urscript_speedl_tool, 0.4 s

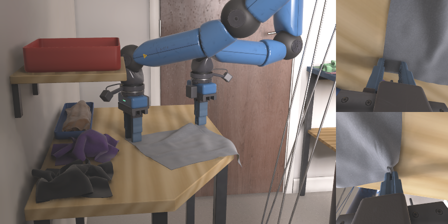R 100 372 1254, 0 100 0, -49 0 87, 2. L -101 388 1155, 0 100 0, 51 0 -86, 31. Base. Camera 402, 0 27 96, 100 0 0

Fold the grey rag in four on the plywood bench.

speedl(in_tool([0.000, 0.000, 0.000, 0.00, 0.00, 0.00]), a=5) # right
rq_move(255) # right
speedl(in_tool([-0.003, -0.006, 0.006, -0.01, 0.02, 0.01]), a=5) # left
rq_move(189) # left
set_base([0.000, 0.000, 0.000])
